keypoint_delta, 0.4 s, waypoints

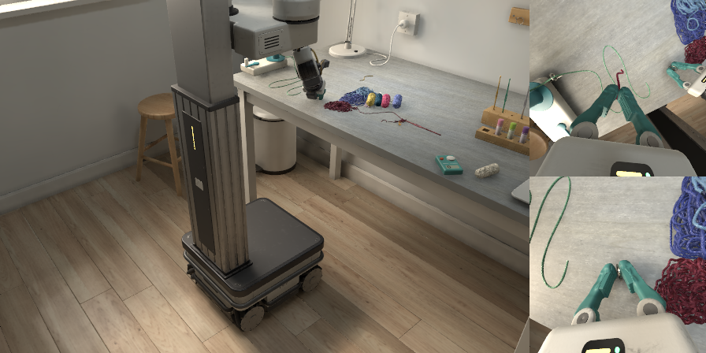R 176 691 1610, 26 74 62, 92 0 -39, 4. L 113 541 1781, 34 94 -1, -4 0 -100, 0. Camera 1456, -1 54 84, 100 3 0

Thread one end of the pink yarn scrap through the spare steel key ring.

R501500500496500502505500498 L501500499500499497500499506
